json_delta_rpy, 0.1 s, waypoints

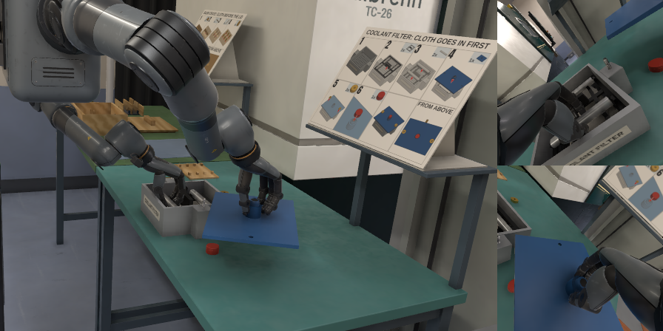R 449 -240 955, 1 0 -100, 97 26 1, 27, tips 17 22 124, 25 67 125, 6 65 125, -14 59 121. L 364 67 858, 13 0 -99, -99 0 -13, 15, tips 16 -30 123, 25 -61 125, 6 -62 124, -14 -60 120. Base. Camera -104 -1200 1366, 46 84 -28, 89 -45 10

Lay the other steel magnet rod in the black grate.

{"right": {"position": {"x": -0.1, "y": 0.4, "z": 1.7}, "rotation": {"roll": 0.1, "pitch": -0.2, "yaw": 0.4}, "grip": 0.13, "thumb": {"thumb_x": 4.2, "thumb_y": 31.9, "thumb_z": -10.9}, "index": {"index_x": -2.0, "index_y": -23.7, "index_z": -9.0}, "middle": {"middle_x": 0.0, "middle_y": -9.4, "middle_z": -3.8}, "ring": {"ring_x": 0.4, "ring_y": 0.9, "ring_z": 0.0}}, "left": {"position": {"x": 0.7, "y": 0.8, "z": -0.6}, "rotation": {"roll": 0.0, "pitch": 0.2, "yaw": 0.5}, "grip": 0.00, "thumb": {"thumb_x": 1.5, "thumb_y": -11.0, "thumb_z": -3.0}, "index": {"index_x": -0.5, "index_y": 6.0, "index_z": -2.0}, "middle": {"middle_x": 0.0, "middle_y": 2.1, "middle_z": -0.6}, "ring": {"ring_x": 0.0, "ring_y": 1.5, "ring_z": -0.5}}}
